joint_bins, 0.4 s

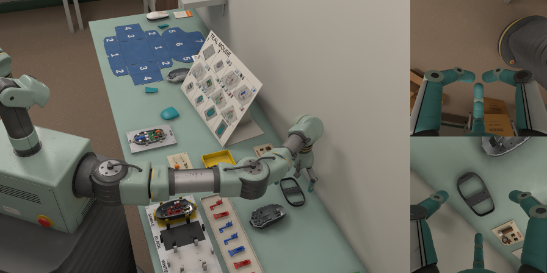R joints 86 73 -86 54 -125 108 65, 430 -678 77, 0 0 -100, 48 87 0, 116, tips 0 -66 147, 57 33 146, -57 33 146. L joints 114 74 -110 123 -117 108 -81, 373 372 132, 0 0 -100, -8 -100 0, 14, tips 0 15 132, 13 -8 132, -13 -7 133. Torso joints 303. Base. Camera -548 -645 1175, 69 20 -70, 30 -95 1

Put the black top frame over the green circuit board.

112 123 132 113 140 111 126 208 128 128 128 128 128 128 128 128 128 128 128 128 128 128 128 128 26 128 128 128 128 128 128 128 128 128 128 128 128 128
